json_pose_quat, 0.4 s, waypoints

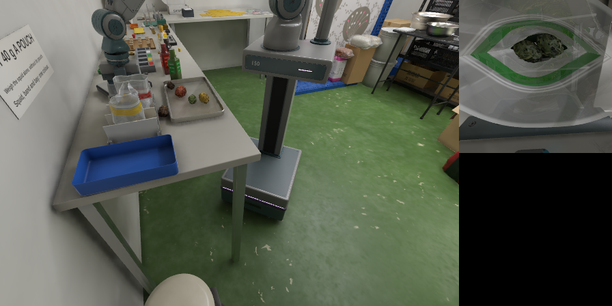R 544 -416 893, 5 -6 -100, -69 72 -8, 61. Base. Camera 1029 191 1236, -69 -30 -66, -40 92 0
{"arm": {"position": [0.544, -0.416, 0.893], "rotation": [0.012, -0.369, 0.928, -0.037], "gripper": 0.061}, "base": [0.000, 0.000, 0.000]}

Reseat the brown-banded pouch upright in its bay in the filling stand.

{"arm": {"position": [0.543, -0.417, 0.924], "rotation": [0.011, -0.365, 0.930, -0.036], "gripper": 0.066}}
